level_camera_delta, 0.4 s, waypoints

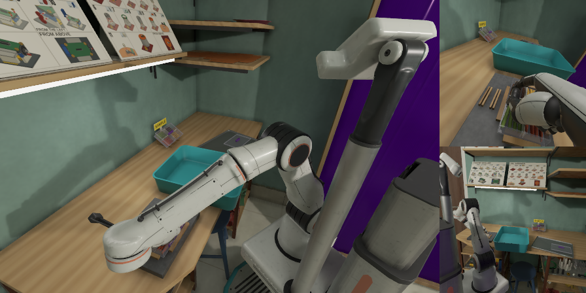R -214 616 455, -33 92 21, 45 -4 89, 0, tips 46 111 134, 41 156 172, 8 57 91, -14 54 84, -31 53 78. Base. Camera 652, 2 49 87, 100 -4 0

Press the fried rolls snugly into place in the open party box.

R500502501500500500500t500500500i500500500m500500500r500500500l500500500
